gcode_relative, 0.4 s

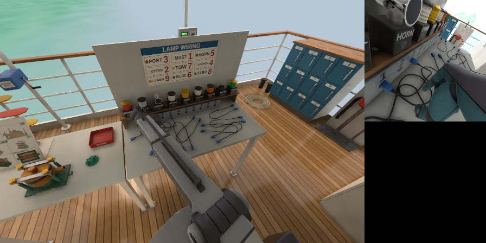R 761 -6 95, 24 -1 -97, -2 -100 1, 13, tips 14 24 122, 16 71 123, 6 35 82, -8 31 73, -18 31 64. Base. Camera 27 136 836, 64 -31 -71, -44 -90 0

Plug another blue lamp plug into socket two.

G91 G1 X-52.9 Y2.5 Z13.5 A-0.2 B28.3 C11.0 S13.7
M100 (index) -1.0 -0.3 -0.3
M100 (middle) -0.2 1.4 2.2
M100 (ring) -0.2 0.7 1.4
M100 (little) -0.4 0.6 6.4
